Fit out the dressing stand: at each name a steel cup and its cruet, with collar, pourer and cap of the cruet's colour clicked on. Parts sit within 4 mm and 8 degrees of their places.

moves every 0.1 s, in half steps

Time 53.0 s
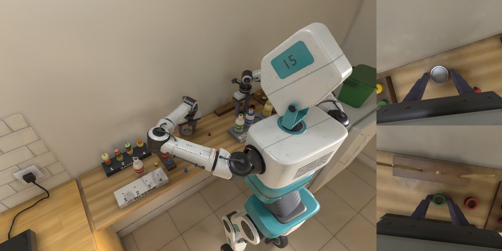C544 R573733505500600500585500553056e643645485 L487730467490597524593500538072e463651383

R500502500 L500504500
hold
hold
R500500500500500500460 L500500500500500500460
R500500500500500500460 L500500500500500500460
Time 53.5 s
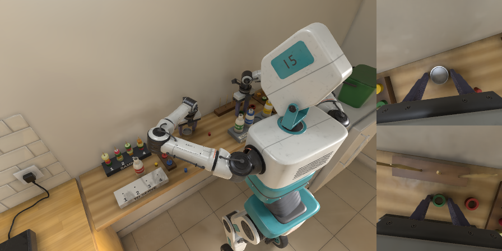C544 R573733505500600500585500553056e643645485 L487730467490597524593500538072e463651383

R500500500500500500460 L500500500500500500460
L500500500500500500460
R500500500500500500460 L500500500500500500490
R500500500500500500490 L500500500500500500490
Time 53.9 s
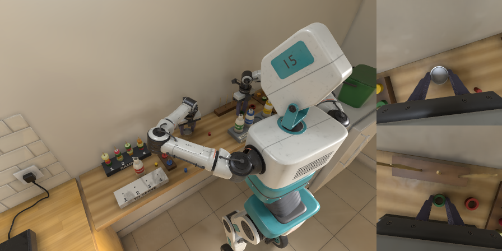C544 R573733505500600500585500553039e643645485 L487730467490597524593500538056e463651383

R500498500500500500490 L503496500500500500490
R506480499500500500490 L507478501500502500500
R514456501 L520458504500506500500
R533438504 L552450509500516500500
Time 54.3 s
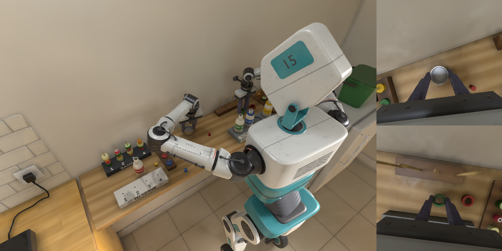C544 R575727505500600500585500553039e645643485 L490724467491597524594500534056e464649383

R553430508 L582452513500526500500
R563426508e561464483 L598456516500530500500
R566422508 L601458516500530500500
R566422508 L601456516500530500500
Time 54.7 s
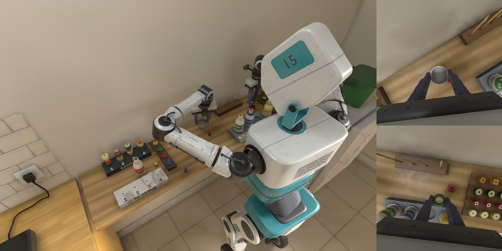C544 R589709507499600500585501553039e658635481 L512714471496597526599501512056e468644392

R565426507 L601456516501530498500e536472548
R560434506 L600458518500532497500e540474549
R552442506 L600458518498532499500e543476548
R539458506 L601458516500530500500
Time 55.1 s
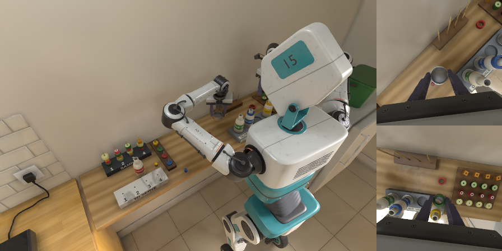C544 R602695509499600500585501553039e669632477 L534705474503597525599500488056e477638403

R527472504 L601456516501530498500
R514488501 L599456515501530498500
R503496500501500498500 L598458516501530498500
R500500500 L599458515500530500500
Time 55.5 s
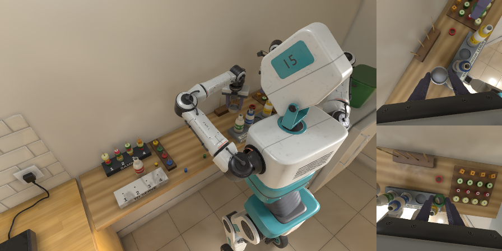C544 R604693509500600500585500553039e672631475 L557695478509597524594500465056e490634414

L601460516500530500500e571480540
L604472516501532498500e573486537
L604488516501532498500
L594514515501528498500
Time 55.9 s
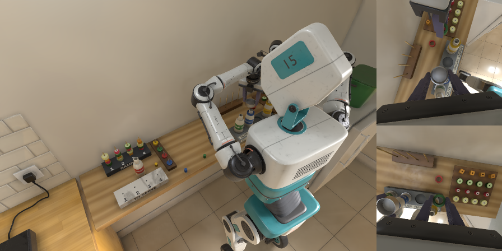C544 R605693509500600500585500553039e671631475 L580690481514597520582500443056e507632423

L581540512501524498500
L558570509503518500500
L536592507503512500500
L523596503501508498500
